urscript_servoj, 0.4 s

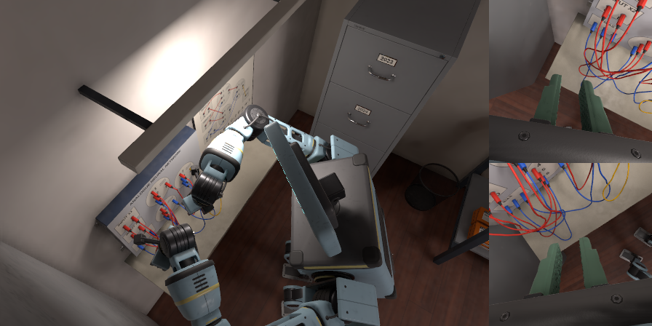R joints 147 7 -90 81 -78 103 -57, 505 -6 396, 26 -16 -95, -75 -66 -10, 22. L joints 142 34 -88 91 -88 89 -135, 590 160 394, 42 -6 -91, -21 -98 -3, 22. Torso joints 400. Base. Camera 317 415 1346, 5 -54 -84, -100 -10 1
servoj([2.5713, 0.1167, -1.5709, 1.4163, -1.3682, 1.7925, -0.9988]) # right
rq_move(204) # right
servoj([2.4717, 0.5945, -1.5347, 1.5854, -1.5418, 1.5498, -2.3507]) # left
rq_move(203) # left
set_torso([0.400])
set_base([0.000, 0.000, 0.0000])

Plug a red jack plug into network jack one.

servoj([2.6356, 0.0810, -1.5540, 1.4581, -1.2816, 1.8053, -0.9112]) # right
servoj([2.5157, 0.6837, -1.5038, 1.7145, -1.4930, 1.6083, -2.3074]) # left
